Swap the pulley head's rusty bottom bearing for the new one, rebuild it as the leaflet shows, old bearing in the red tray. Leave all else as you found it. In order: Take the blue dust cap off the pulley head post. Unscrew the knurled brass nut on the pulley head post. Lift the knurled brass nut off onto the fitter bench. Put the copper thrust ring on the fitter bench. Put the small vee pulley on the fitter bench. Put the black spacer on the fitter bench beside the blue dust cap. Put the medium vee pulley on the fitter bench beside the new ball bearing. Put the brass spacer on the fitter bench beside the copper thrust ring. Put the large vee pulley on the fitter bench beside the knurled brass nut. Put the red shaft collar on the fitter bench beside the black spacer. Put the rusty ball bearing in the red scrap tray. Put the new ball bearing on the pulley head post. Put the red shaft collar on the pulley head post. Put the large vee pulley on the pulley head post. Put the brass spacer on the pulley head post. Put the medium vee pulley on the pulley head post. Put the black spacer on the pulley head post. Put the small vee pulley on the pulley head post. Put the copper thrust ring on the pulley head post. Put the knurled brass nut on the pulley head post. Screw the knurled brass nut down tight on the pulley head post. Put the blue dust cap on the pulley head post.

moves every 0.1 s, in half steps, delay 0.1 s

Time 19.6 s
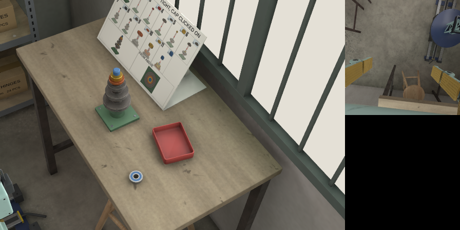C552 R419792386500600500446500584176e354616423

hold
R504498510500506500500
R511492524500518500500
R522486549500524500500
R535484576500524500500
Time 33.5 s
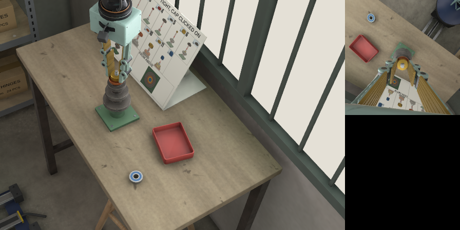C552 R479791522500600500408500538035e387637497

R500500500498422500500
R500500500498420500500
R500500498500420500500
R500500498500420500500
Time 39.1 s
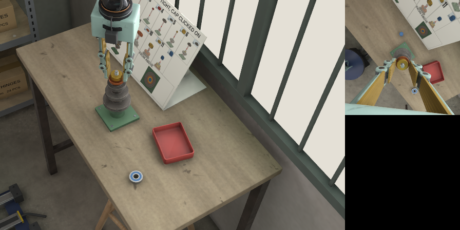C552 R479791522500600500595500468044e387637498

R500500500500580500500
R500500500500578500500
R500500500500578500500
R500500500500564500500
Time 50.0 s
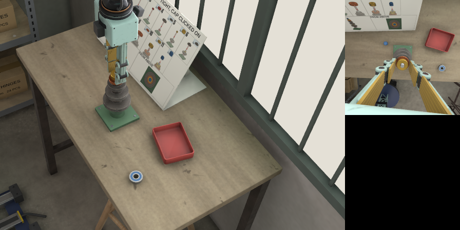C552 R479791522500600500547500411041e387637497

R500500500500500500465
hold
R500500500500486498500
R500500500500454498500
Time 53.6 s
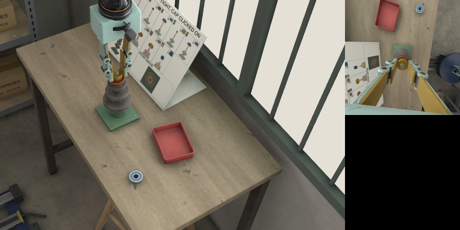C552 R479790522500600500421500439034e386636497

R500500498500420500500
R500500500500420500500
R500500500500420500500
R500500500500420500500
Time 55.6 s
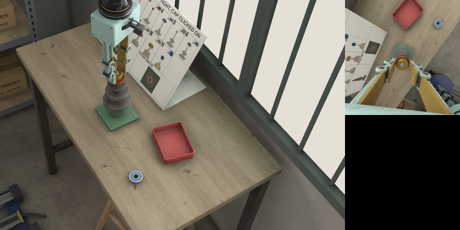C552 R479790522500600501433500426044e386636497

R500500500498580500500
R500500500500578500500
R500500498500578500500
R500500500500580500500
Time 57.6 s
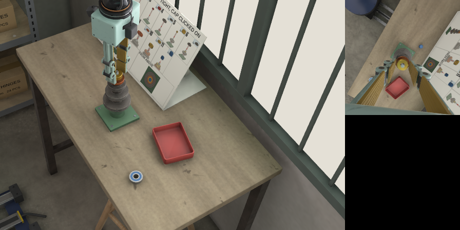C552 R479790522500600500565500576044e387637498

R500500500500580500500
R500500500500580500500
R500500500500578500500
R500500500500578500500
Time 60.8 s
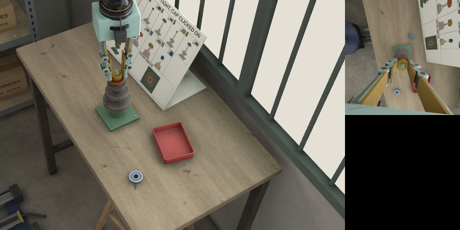C552 R479790522500600500590500544035e387637497

R500500500500420500500
R500500500500420500500
R500500500500420500500
R500500500500420500500
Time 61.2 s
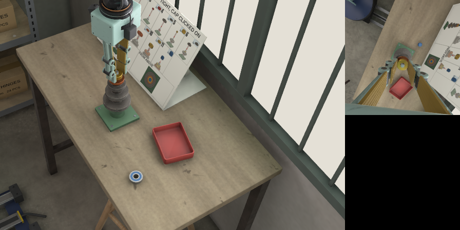C552 R479790522500600500548500588035e387637498

R500500500500420500500
R500500500500422500500
R500500500500422500500
R500500500500420500500
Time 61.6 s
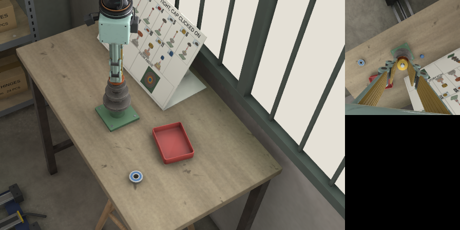C552 R479790522500600500489500599035e387637498

R500500500500420500500
R500500500500420500500
R500500498500420500500
R500500498500420500500
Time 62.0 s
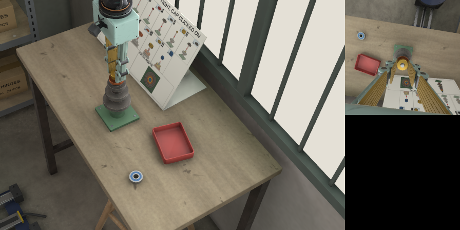C552 R479790522500600500433500574035e386636498

R500500498500420500500
R500500500500420500500
R500500500500420500500
R500500500500422500500
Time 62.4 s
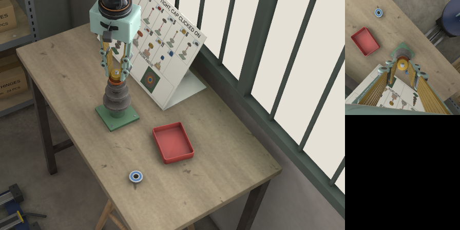C552 R479790522500600500402500521035e386636498

R500500498500422500500
R500500498500420500500
R500500498500420500500
R500500500500420500500
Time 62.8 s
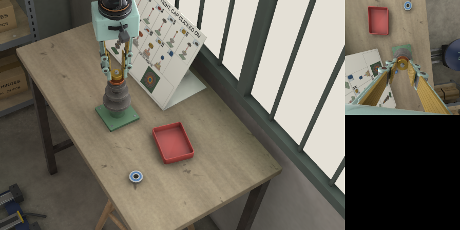C552 R479790522500600500408501460035e386636497

R500500500500420500500
R500500500498420500500
R500500498498420500500
R500500498500420500500
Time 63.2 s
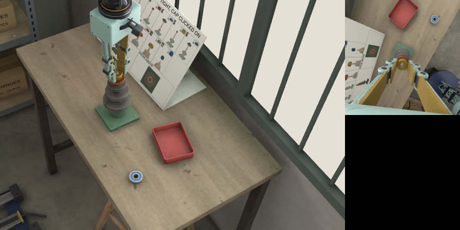C552 R479790522500600500442500418035e386636497

R500500498500420502500
R500500500500422500500
R500500500500436498500
R500500500498468500500
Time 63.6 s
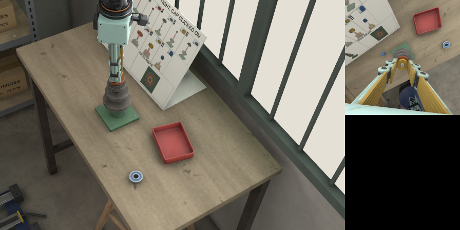C552 R479790522500600501498501400035e386636497

hold
R500500500500500500500
hold
hold
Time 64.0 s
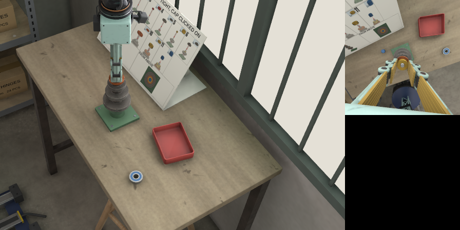C552 R479790522501600500507500400035e386636497

R500500500500500502510
R500500500500500500509
hold
R500498500
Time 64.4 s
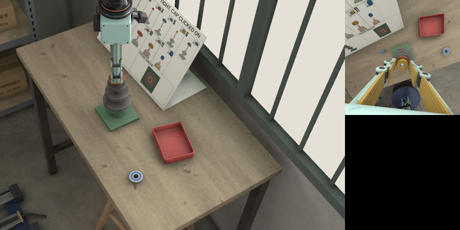C552 R479790522500600500507500400044e386636497

R500500500500516500500
R500500500500546502500
R500500500500570500500
R502500500500578500500
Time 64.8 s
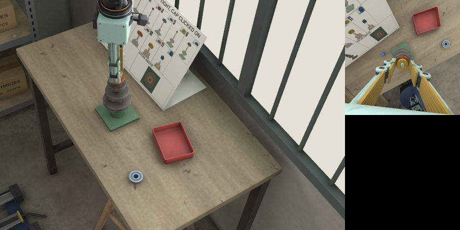C552 R479790522500600500475500403044e386636497

R500500500500578500500
R500502500500578500500
R498500500500576500500
R500498500500576500500
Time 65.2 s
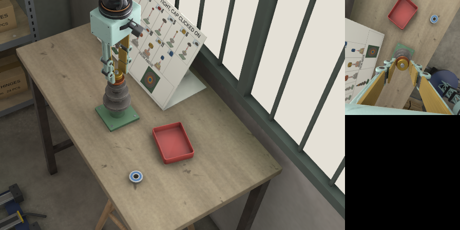C552 R479790522500600500425500434044e386636497

R500500500500578500500
R500502500500578500500
R500500500500576500500
R500500500500578500500
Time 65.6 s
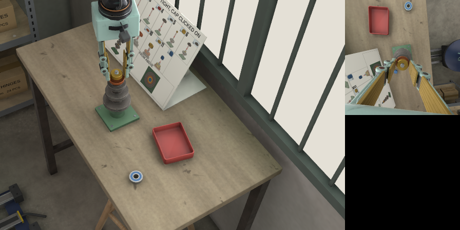C552 R479790522500600500401500488044e386636497

R500500500500578500500
R500500500500576500500
R500500500500576500500
R500500500500578500500
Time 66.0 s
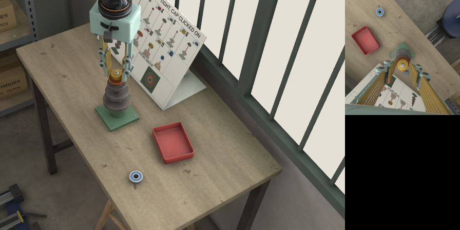C552 R479790522500600500412500547044e386636497

R500500500500578500500
R500500500500574500500
R500500500500546500500
hold
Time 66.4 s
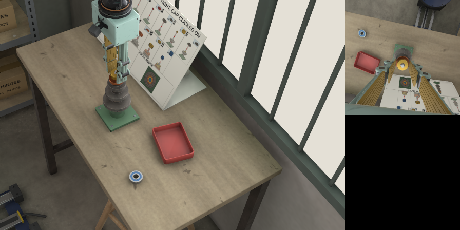C552 R479790522500600500445501584044e386636498

R500500500500502502500
R500500500500500502460
R500500500500498500460
R500498500500500498460
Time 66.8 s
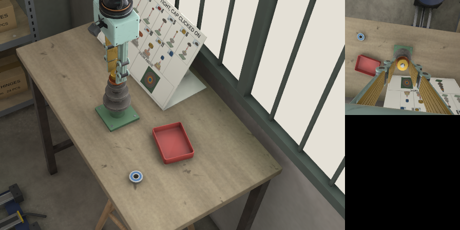C552 R479790522500600500446500584040e387636498

R500500500500500500460
hold
hold
R500500500500496498500
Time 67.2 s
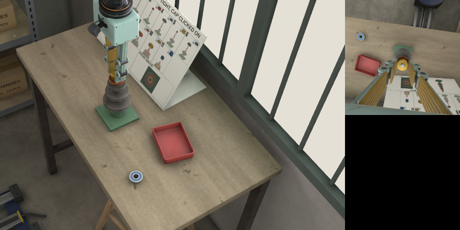C552 R479790522500600499446500584035e387636498

R500500500500470500500
R500498500500440500500
R500498500500424500500
R500498500500422500500
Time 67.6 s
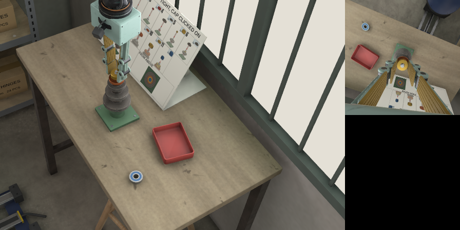C552 R479790522500600500418500557035e386636498

R500498500500424500500
R500498500500424500500
R500498500500422500500
R500498500500422500500
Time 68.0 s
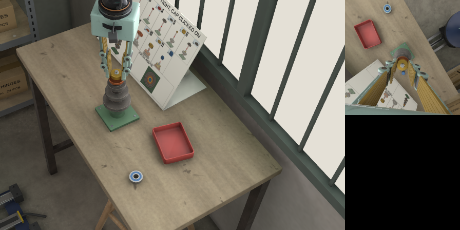C552 R479790522500600500400500500035e386636497

R500496500500422500500
R500496500500422500500
R500496500500424500500
R500496500500424500500
